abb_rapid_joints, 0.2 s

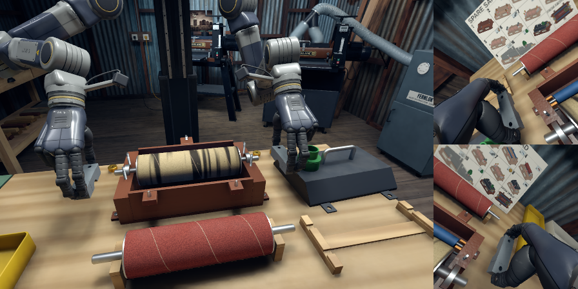R joints 58 63 -96 102 35 -65 51, 519 -208 119, -1 0 -100, 100 1 -1, 78, tips 15 1 124, 24 95 125, 6 95 125, -10 42 56, -22 42 51. L joints 41 24 -46 103 12 -82 11, 518 220 121, 0 0 -100, -100 -1 0, 78, tips 15 -1 124, 23 -95 125, 6 -95 125, -10 -42 56, -22 -41 51. Torso joints 678. Base. Camera 931 -14 397, -86 16 -48, 18 98 0
T_ROB_R: MoveAbsJ [58.2,63.4,-95.6,102.2,35.2,-65.4,50.8], vmax, fine, tool0;
T_ROB_R: g_MoveTo 78.5;
T_ROB_R: Set_thumb [15.0,1.5,124.3];
T_ROB_R: Set_index [24.0,94.8,125.4];
T_ROB_R: Set_middle [6.3,95.0,125.3];
T_ROB_R: Set_ring [-10.2,41.9,56.3];
T_ROB_R: Set_little [-21.7,41.8,51.1];
T_ROB_L: MoveAbsJ [41.3,24.1,-45.8,102.9,12.4,-82.2,10.6], vmax, fine, tool0;
T_ROB_L: g_MoveTo 78.5;
T_ROB_L: Set_thumb [14.7,-1.4,124.3];
T_ROB_L: Set_index [23.2,-94.8,125.3];
T_ROB_L: Set_middle [5.8,-94.9,125.1];
T_ROB_L: Set_ring [-10.0,-41.9,56.2];
T_ROB_L: Set_little [-21.8,-41.3,51.2];
Set_torso [678.2];
Set_base [0.0,0.0,0.0];

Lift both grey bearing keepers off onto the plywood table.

T_ROB_R: MoveAbsJ [59.3,58.3,-100.3,97.1,29.1,-58.9,50.7], vmax, fine, tool0;
T_ROB_R: g_MoveTo 63.5;
T_ROB_R: Set_thumb [15.9,26.0,123.2];
T_ROB_R: Set_index [23.4,81.9,126.3];
T_ROB_R: Set_middle [6.0,83.0,125.2];
T_ROB_R: Set_ring [-10.4,41.9,56.5];
T_ROB_R: Set_little [-21.3,41.9,50.9];
T_ROB_L: MoveAbsJ [44.0,18.4,-47.7,97.5,9.7,-72.4,7.3], vmax, fine, tool0;
T_ROB_L: g_MoveTo 63.9;
T_ROB_L: Set_thumb [15.2,-26.3,123.3];
T_ROB_L: Set_index [22.6,-82.1,126.3];
T_ROB_L: Set_middle [5.6,-83.2,124.3];
T_ROB_L: Set_ring [-10.4,-41.5,56.2];
T_ROB_L: Set_little [-21.0,-40.6,51.9];
